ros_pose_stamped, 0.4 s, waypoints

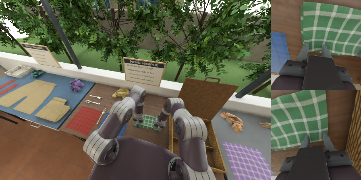R 393 -115 17, 0 -1 -100, -1 -100 1, 46. L 390 92 27, 0 1 -100, -1 -100 -1, 46. Base. Head 15 48. Camera 20 20 953, 64 17 -75, 26 -97 0
right_pose: {position: {x: 0.3926, y: -0.1147, z: 0.0173}, orientation: {x: 1.000, y: -0.004, z: 0.002, w: 0.005}}
right_gripper: {position: 0.0465}
left_pose: {position: {x: 0.3898, y: 0.0921, z: 0.0269}, orientation: {x: -1.000, y: 0.003, z: 0.000, w: 0.005}}
left_gripper: {position: 0.0459}
base: {forward: 0.0000, left: 0.0000, turn_left: 0.000}
head: {pan: 0.262, tilt: 0.839}

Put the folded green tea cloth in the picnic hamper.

right_pose: {position: {x: 0.3925, y: -0.1152, z: 0.0097}, orientation: {x: 1.000, y: -0.005, z: 0.002, w: 0.000}}
left_pose: {position: {x: 0.3898, y: 0.0920, z: 0.0267}, orientation: {x: -1.000, y: 0.003, z: -0.003, w: -0.001}}
base: {forward: -0.0004, left: 0.0000, turn_left: 0.000}
